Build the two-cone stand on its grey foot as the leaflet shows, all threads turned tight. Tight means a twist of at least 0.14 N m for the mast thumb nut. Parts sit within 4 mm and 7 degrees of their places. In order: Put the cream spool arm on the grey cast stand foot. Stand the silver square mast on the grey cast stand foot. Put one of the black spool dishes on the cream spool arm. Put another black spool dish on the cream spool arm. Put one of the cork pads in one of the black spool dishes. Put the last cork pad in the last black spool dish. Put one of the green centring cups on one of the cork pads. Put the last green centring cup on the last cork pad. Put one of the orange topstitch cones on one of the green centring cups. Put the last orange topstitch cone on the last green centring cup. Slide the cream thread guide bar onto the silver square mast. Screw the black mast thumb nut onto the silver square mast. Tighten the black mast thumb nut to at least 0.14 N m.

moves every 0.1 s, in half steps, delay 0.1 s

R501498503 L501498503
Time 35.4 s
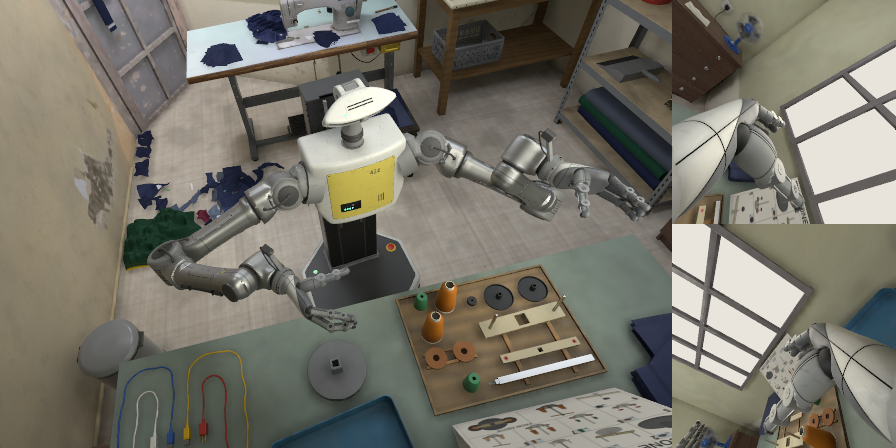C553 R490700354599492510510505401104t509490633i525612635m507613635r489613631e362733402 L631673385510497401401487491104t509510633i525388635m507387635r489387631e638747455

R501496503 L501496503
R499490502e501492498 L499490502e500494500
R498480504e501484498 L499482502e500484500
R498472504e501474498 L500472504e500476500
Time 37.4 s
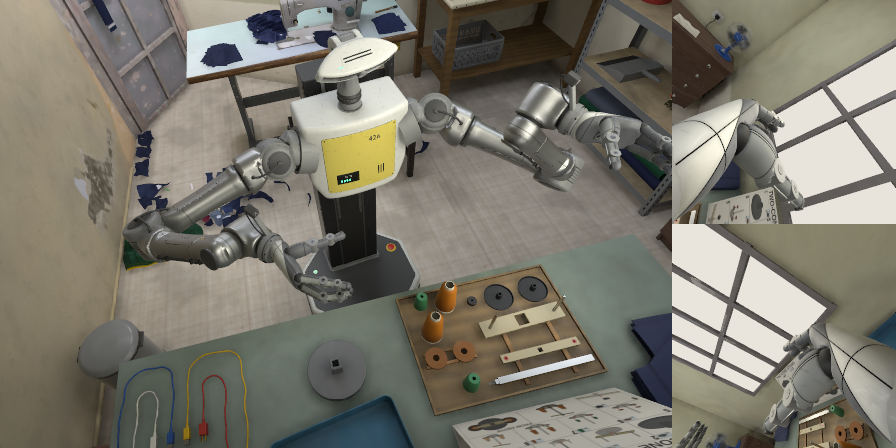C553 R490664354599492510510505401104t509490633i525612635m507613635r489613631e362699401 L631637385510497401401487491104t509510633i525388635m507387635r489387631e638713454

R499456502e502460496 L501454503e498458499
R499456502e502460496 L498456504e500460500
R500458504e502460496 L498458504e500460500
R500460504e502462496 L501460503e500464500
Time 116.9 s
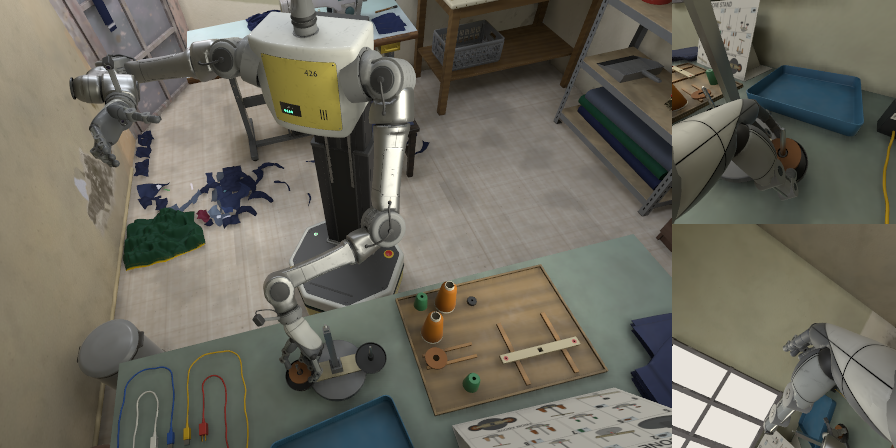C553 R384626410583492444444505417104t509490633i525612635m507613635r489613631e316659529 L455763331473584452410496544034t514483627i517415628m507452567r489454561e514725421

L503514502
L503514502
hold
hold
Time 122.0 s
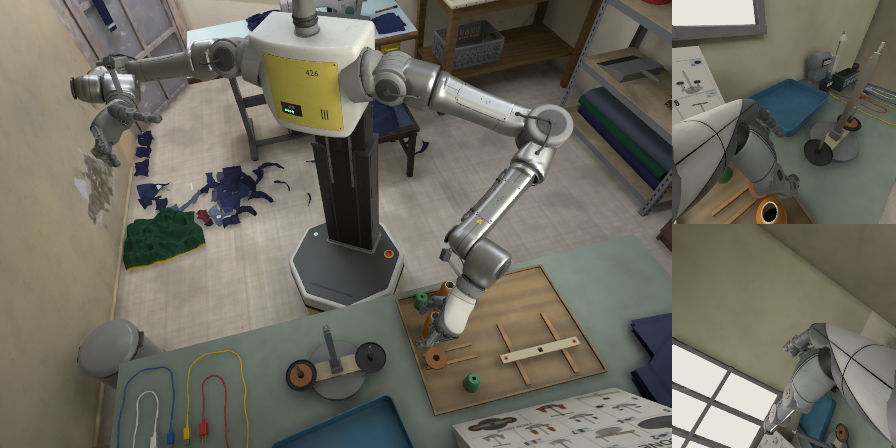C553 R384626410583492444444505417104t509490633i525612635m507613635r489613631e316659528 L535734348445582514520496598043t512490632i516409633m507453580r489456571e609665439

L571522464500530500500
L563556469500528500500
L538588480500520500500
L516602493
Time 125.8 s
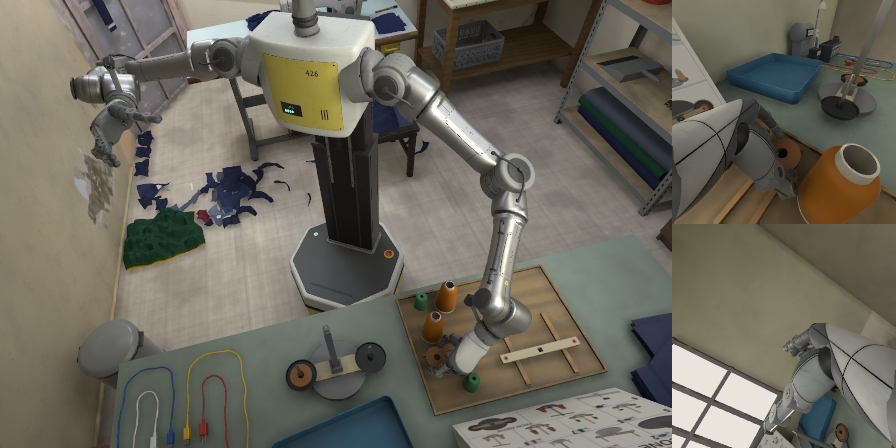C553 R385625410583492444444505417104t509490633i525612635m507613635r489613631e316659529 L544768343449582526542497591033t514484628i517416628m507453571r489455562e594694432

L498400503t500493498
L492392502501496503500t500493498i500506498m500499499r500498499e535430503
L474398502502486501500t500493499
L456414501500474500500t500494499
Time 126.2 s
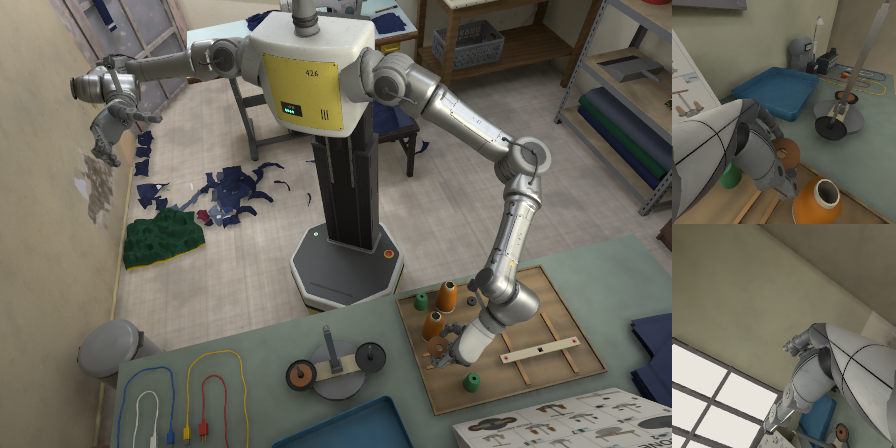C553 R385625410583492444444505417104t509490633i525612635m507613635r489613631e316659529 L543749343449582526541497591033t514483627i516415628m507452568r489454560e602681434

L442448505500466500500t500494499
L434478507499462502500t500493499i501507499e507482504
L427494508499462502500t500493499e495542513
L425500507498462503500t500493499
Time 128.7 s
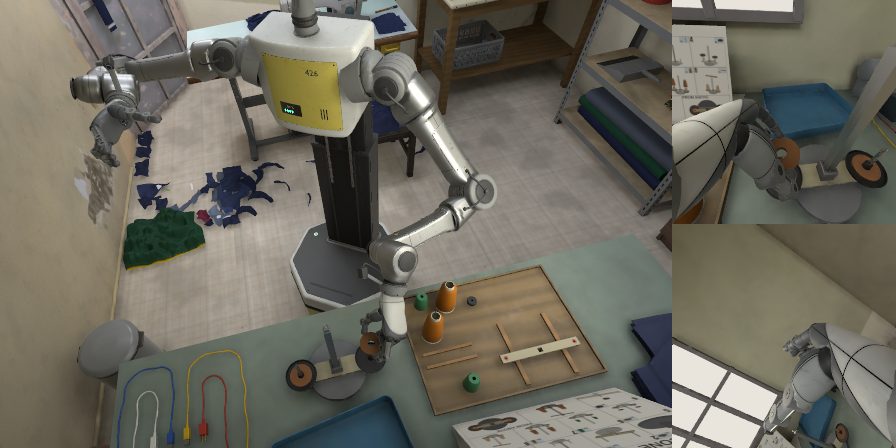C553 R384626410583492444444505417104t509490633i525612635m507613635r489613631e316659529 L501744342447582479460497591034t514484626i517416626m507452568r489453560e578718441

Lt499493499
L499504502t499493499e499496493
L496512503501500498500t499493499e495500493
L496518503t499493499
L496524503503500499500t499493499
L501532503t499493499
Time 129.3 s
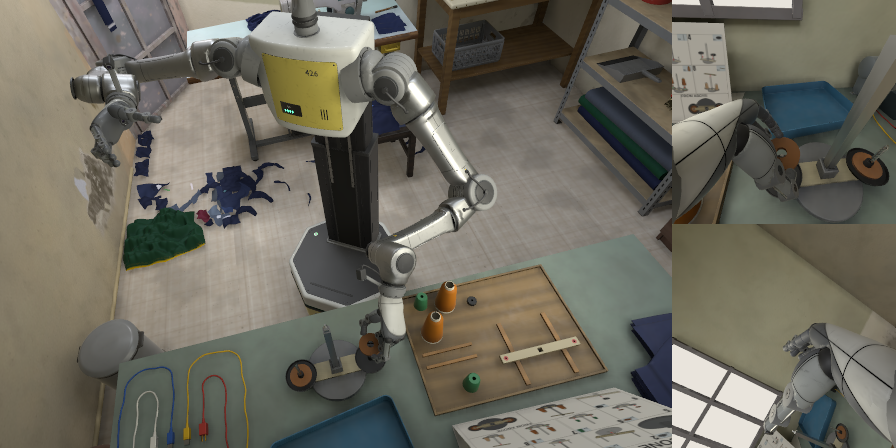C553 R384626410583492444444505417104t509490633i525612635m507613635r489613631e316659529 L500747343447582480460497591034t514484626i517416626m507452568r489453560e577718440

L502540501t499493499
L501546503t499493499
L501546503t499493499
L501536503t499493499
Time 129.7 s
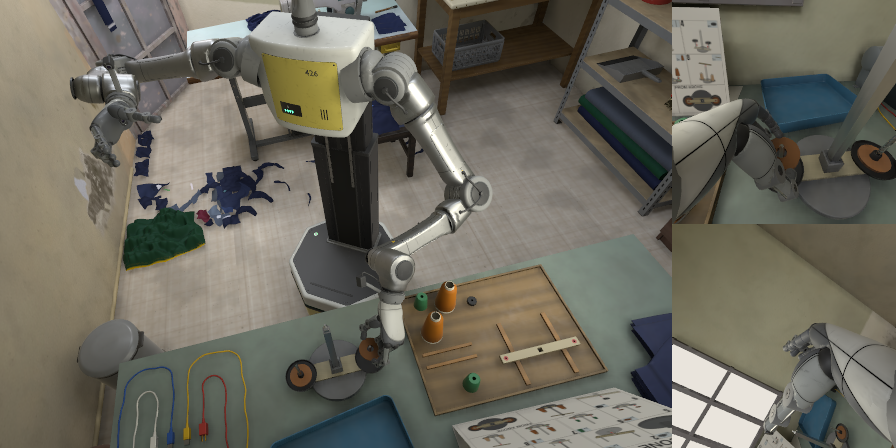C553 R384625410583492444444505417104t509490633i525612635m507613635r489613631e316659529 L500755343447583481460496591034t514484626i517416626m507452568r489453560e575721443

L502518501t499493499
Lt499493499
L502500501t499493499
Lt499493499
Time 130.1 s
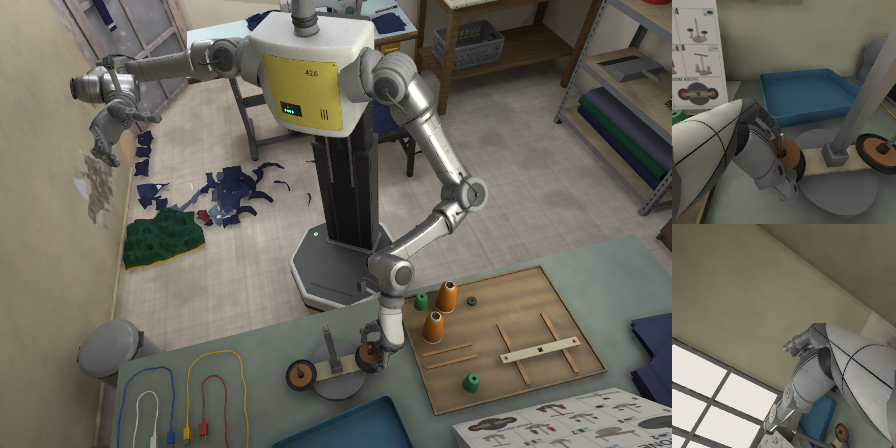C553 R384626410583492444444505417104t509490633i525612635m507613635r489613631e316659529 L500760343447583481460496591034t514484626i517416626m507452568r489453560e574723444

Lt499493499
Lt499493499
L501500503t499493499
L501506503501500498500t499493499e499498493
L501512503t499493499e497498494
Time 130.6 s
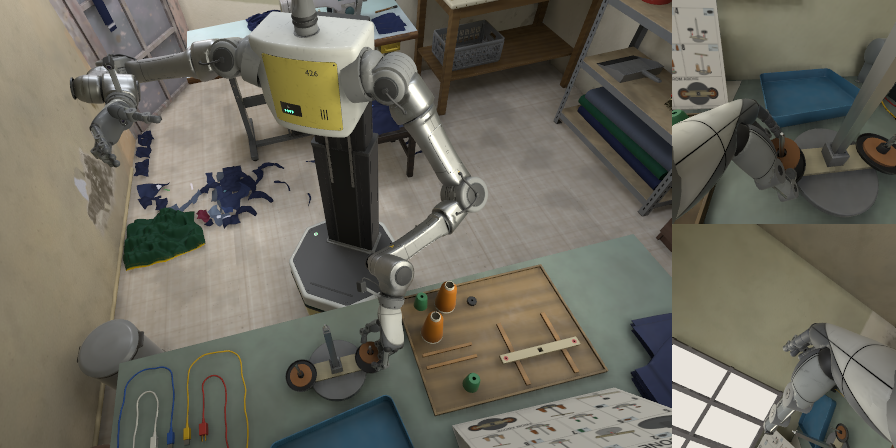C553 R384626410583492444444505417104t509490633i525612635m507613635r489613631e316659529 L500760343447583481460496591034t514484626i517416626m507452568r489453560e574723444

L502512501501500498500t499493499
L502514501t499493500
L501514503t499493500
L501516503t499492500i500506500
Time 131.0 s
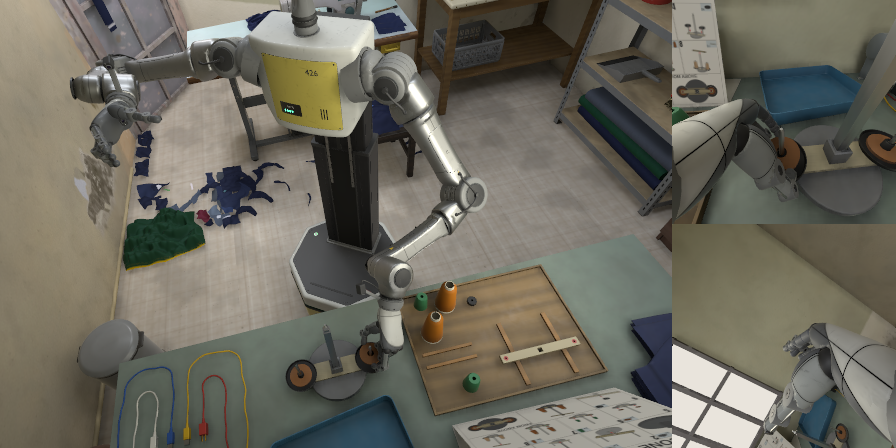C553 R384625410583492444444505417104t509490633i525612635m507613635r489613631e316659529 L500763343448583481460496591034t514484626i517416626m507452568r489453560e573723444

L502516501t500493498i500505498
L502510501t501493496i501507496
L501504503t501493495
Lt500495497
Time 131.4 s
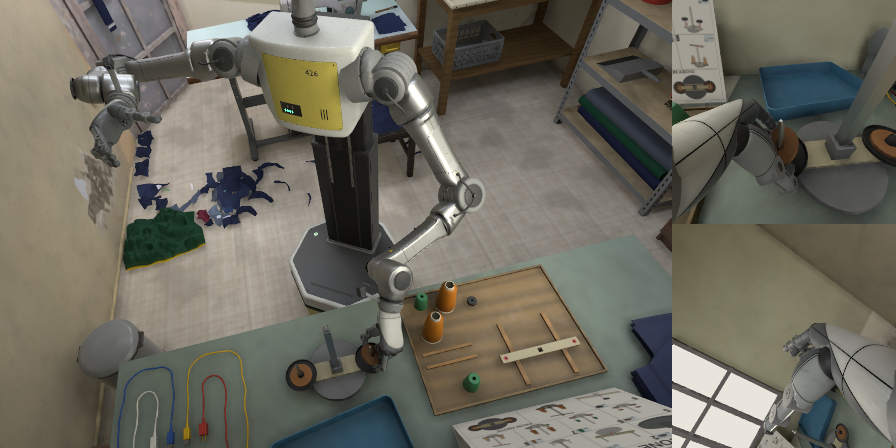C553 R384626410583492444444505417104t509490633i525612635m507613635r489613631e316659529 L500766343448584481460496591020t515474623i518426623m507452568r489453560e572724445

Lt500494498i500505499
Lt500495500
Lt499498501i500502501m500500501r500501501
Lt498507505i499492505m500501505r500502505
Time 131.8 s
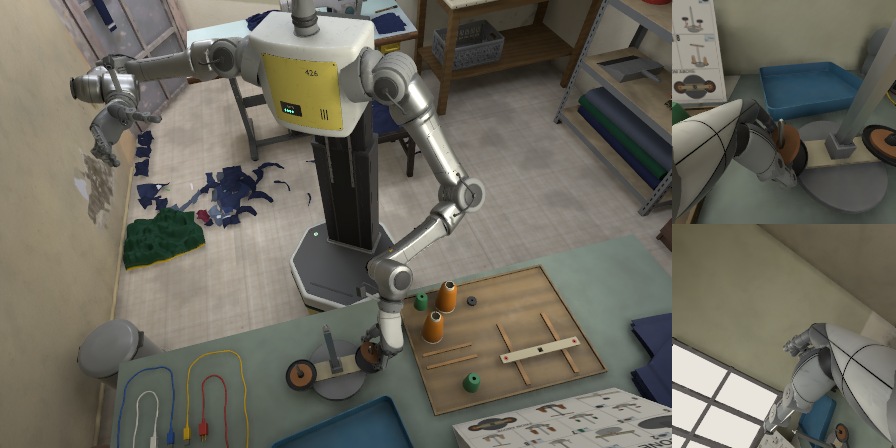C553 R384626410583492444444505417104t509490633i525612635m507613635r489613631e316659529 L500766343448584481460496591010t517468621i518431622m507452568r489453560e572724445

Lt497515506i499485506m500501509r500503508
Lt497517505i499482506m500499508r500500507
Lt498513502m500500507r500501506
Lt499508501i499494502r500501504
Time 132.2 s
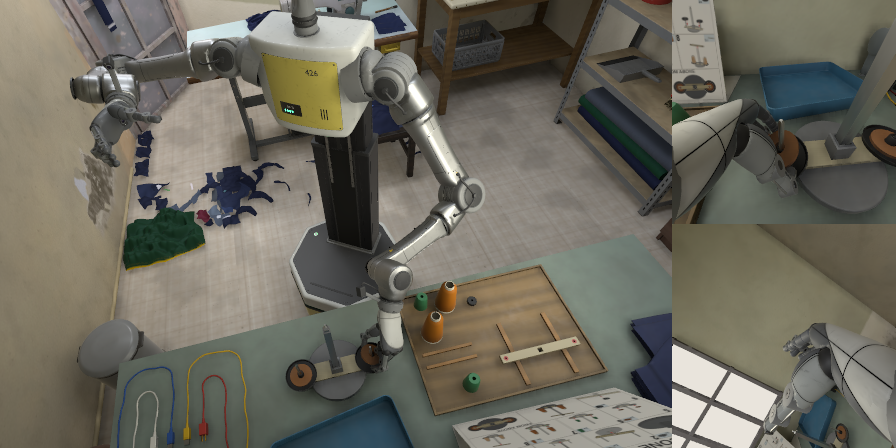C553 R384626410583492444444505417104t509490633i525612635m507613635r489613631e316659529 L500766343448584481460496591033t514482627i517415629m507452577r489455568e572724445

Lt499508500i499496501
Li499495501
Lt499506499
Lt499507499i499495500
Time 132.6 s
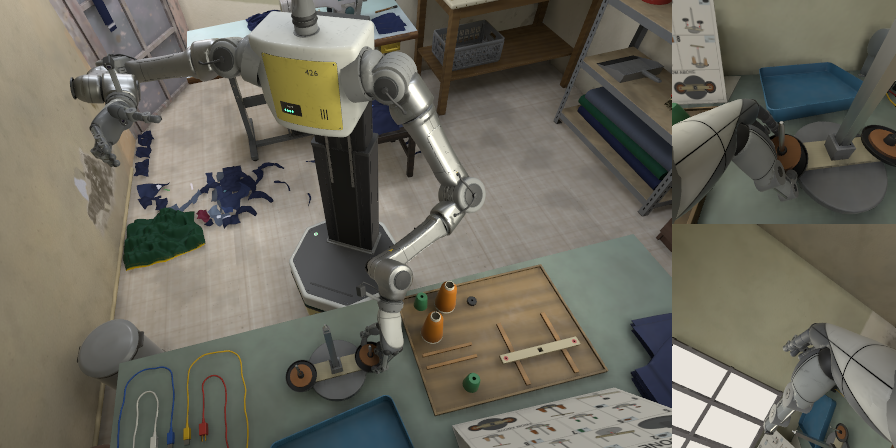C553 R384626410583492444444505417104t509490633i525612635m507613635r489613631e316659529 L500766343448584481460496591036t513485627i516414630m507453580r489456571e572724445

Lt499508500i499494500
hold
Lt499507500i500493500
Lt499507500
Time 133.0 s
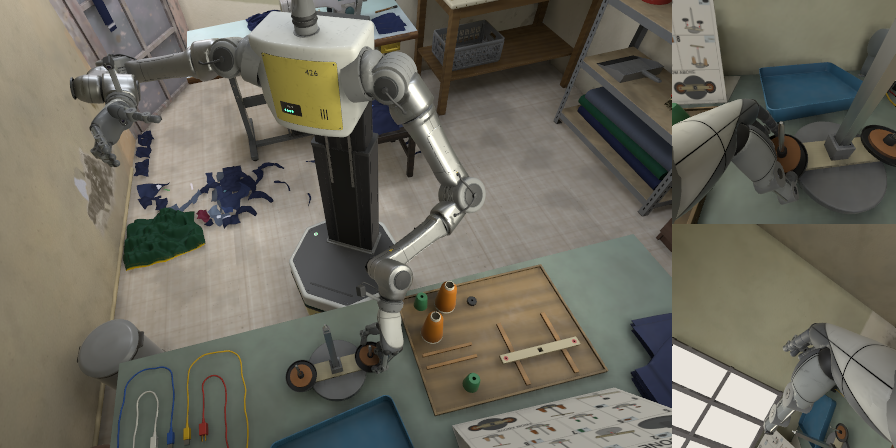C553 R384626410583492444444505417104t509490633i525612635m507613635r489613631e316659528 L500765343448584481460496591038t513488626i516413630m507453580r489456571e572724445

Lt499508500i500492501
Lt498509501i499490502
L502500501i499489502
L502500501t498509501
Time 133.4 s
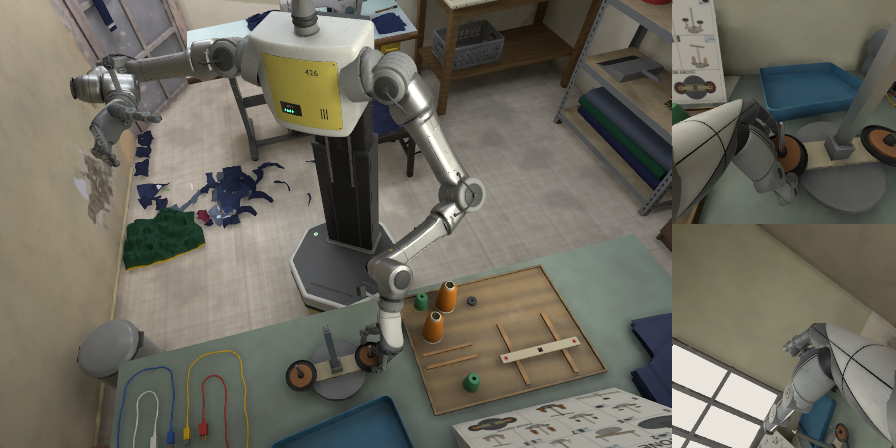C553 R384625410583492444444505417104t509490633i525612635m507613635r489613631e316659528 L500765343448584481460495591041t513489626i516412631m507453580r489456571e572724445

L500500500t499503501
L500498500t501493502
Lt501492502i499496500
Lt501495502i500497500
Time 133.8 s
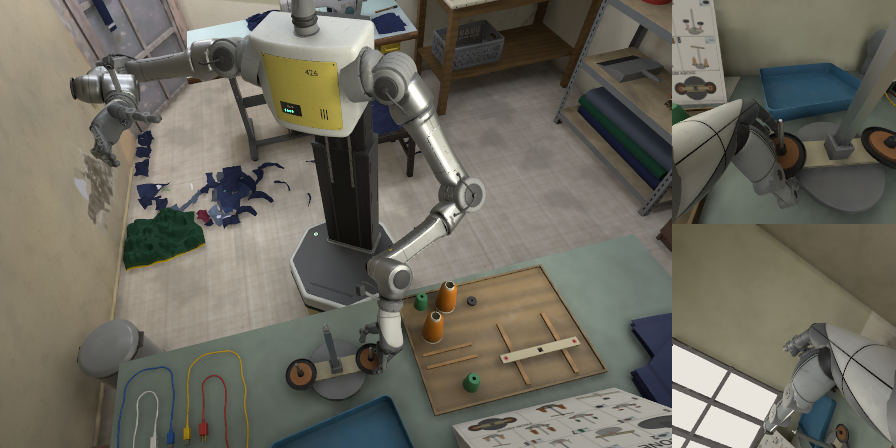C553 R384626410583492444444505417104t509490633i525612635m507613635r489613631e316659528 L500765343449584481460496591046t512492629i516407632m507453580r489456571e572724445

hold
Li500498500
hold
Li500499500
hold
Li500500499
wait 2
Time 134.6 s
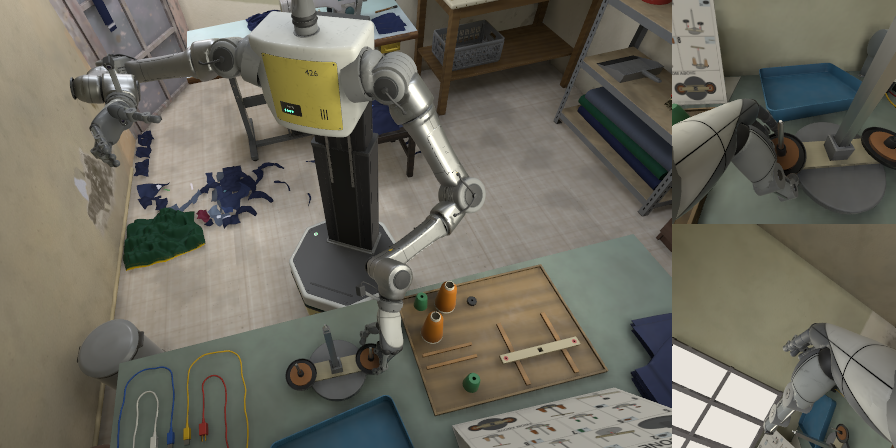C553 R384626410583492444444505417104t509490633i525612635m507613635r489613631e316659528 L500765343448584481460496591043t512489630i516408631m507453580r489456571e572724445

L501498503t500498499i500502500
L500498504t500495500i500507500m500500499r500500499
L499498506t501491499i501511499m500500496r500500497
L499496506t500491499i501509499
L500492504t500497500i501503500m500500497r500500497
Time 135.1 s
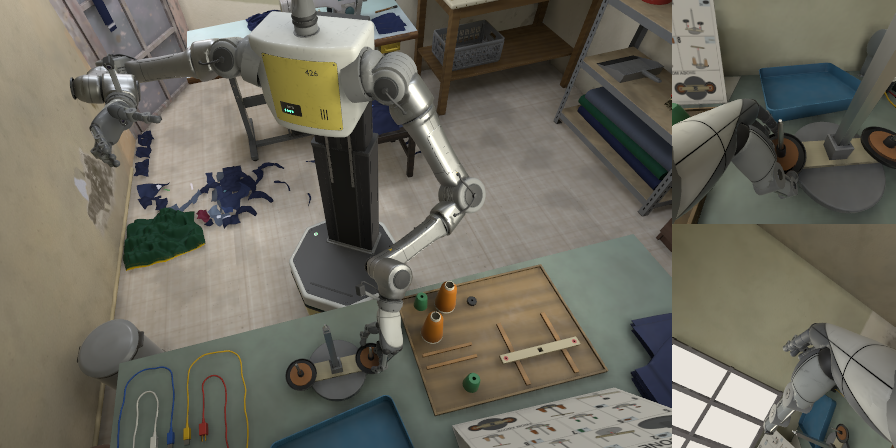C553 R384626410583492444444505417104t509490633i525612635m507613635r489613631e316659529 L500765343448584481460496591035t513484630i516414631m507453578r489456570e572724445

L502490501t499498500i500502500m500500497r500500497
L502484501t499497500i500504500m500500497r500500497
L502482501t500496499m500500497r500500497
L502486501t500496499i500504499m500500497r500499497
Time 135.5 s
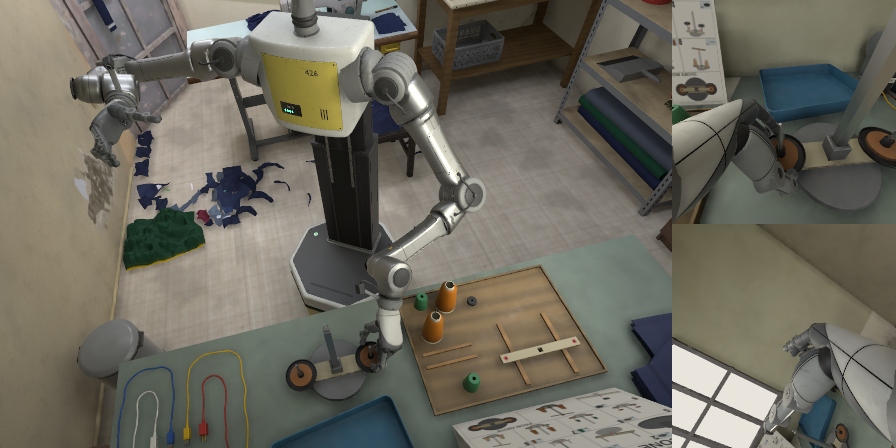C553 R384626410583492444444505417104t509490633i525612635m507613635r489613631e316659529 L500763343448584481460496591033t513483630i517416631m507453574r489456566e573724445

Lt500496499m500500497r500499497
Lt500496499m500500497r500499497
Lt500496499m500499497r500499498
Lt500495499r500499498
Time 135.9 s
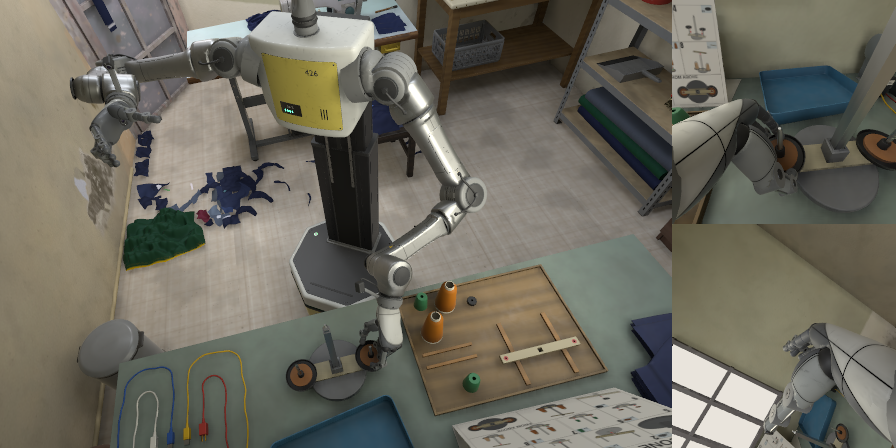C553 R384626410583492444444505417104t509490633i525612635m507613635r489613631e316659529 L499762343448584481460496591032t513483629i517416631m507453570r489455562e573723444

Lt500495499r500499499
Lt500498500i500501500r500499499
L503500502t500496499i500503499
L503504502t500495499
L503508499t500495499i500504499
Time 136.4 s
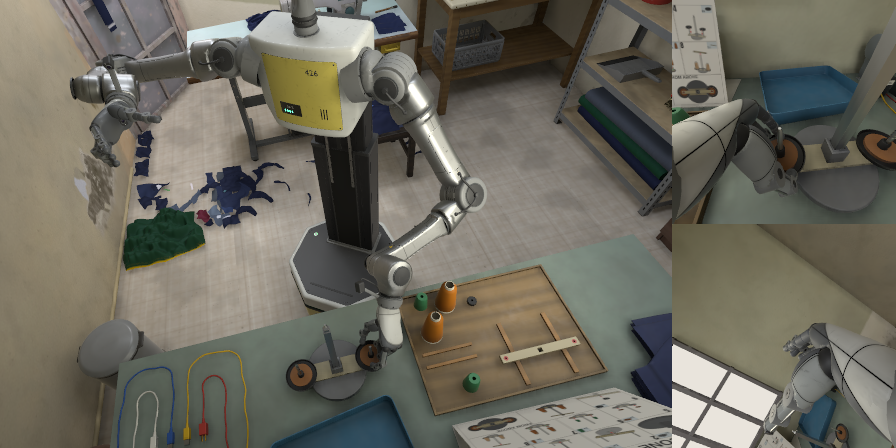C553 R384626410583492444444505417104t509490633i525612635m507613635r489613631e316659529 L500762343448584481460496591033t513484629i517416631m507452568r489454560e573723445

L503508499t500495499
L503504499t500494499
L503500499t500494499
L503496499t500494499
